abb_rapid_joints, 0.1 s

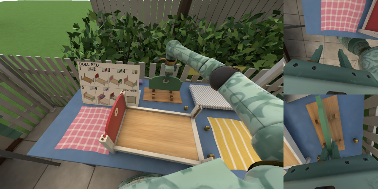R joints 83 31 -70 52 110 -114 -13, 621 -313 957, 0 0 -100, 93 -36 0, 10. L joints 76 75 -47 131 160 -145 86, 338 333 1102, -1 1 -100, -48 -88 0, 50. Torso joints 340. Base. Head -14 47. Camera 143 -19 1376, 66 -16 -73, -24 -97 0
T_ROB_R: MoveAbsJ [82.9,30.8,-69.7,51.8,110.0,-113.5,-12.9], vmax, fine, tool0;
T_ROB_R: g_MoveTo 9.8;
T_ROB_L: MoveAbsJ [76.4,74.7,-47.1,130.5,159.7,-145.4,85.7], vmax, fine, tool0;
T_ROB_L: g_MoveTo 50.1;
Set_torso [339.8];
Set_base [0.0,0.0,0.0];
Set_head [-13.7,47.1];

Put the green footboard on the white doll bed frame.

T_ROB_R: MoveAbsJ [87.3,31.2,-69.4,52.5,115.3,-120.5,-8.5], vmax, fine, tool0;
T_ROB_R: g_MoveTo 0.0;
T_ROB_L: MoveAbsJ [76.3,74.7,-47.0,130.5,159.6,-145.4,85.6], vmax, fine, tool0;
Set_base [-0.2,0.0,0.0];
